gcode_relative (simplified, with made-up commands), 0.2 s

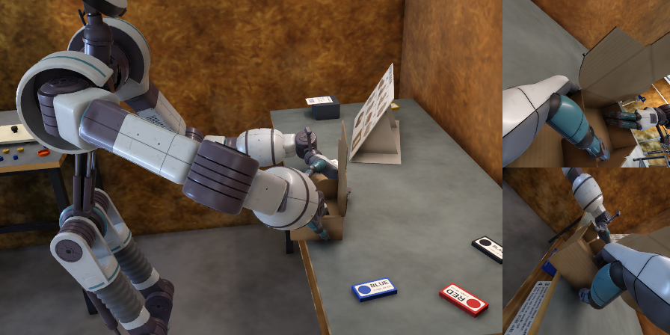R 640 -57 33, 39 15 -91, 1 99 16, 21, tips 22 41 151, 29 84 154, 5 82 154. L 656 144 53, -36 -91 -21, -92 31 23, 119, tips 33 12 151, 30 -128 153, 6 -130 155. Base. Camera 488 -1345 946, -4 88 -47, 100 0 -7

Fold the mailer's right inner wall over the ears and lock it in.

T1 G91 G1 X0.2 Y-1.8 Z0.3 A0.7 B-0.1 C0.1 S10.7
T1 M100 (thumb) 0.5 3.4 -1.0
T1 M100 (index) 0.0 -2.9 -0.4
T1 M100 (middle) 0.4 -2.6 -0.6
T2 G91 G1 X0.0 Y0.0 Z0.0 A0.0 B0.0 C0.0 S105.8
T2 M100 (index) 0.4 -1.1 0.6
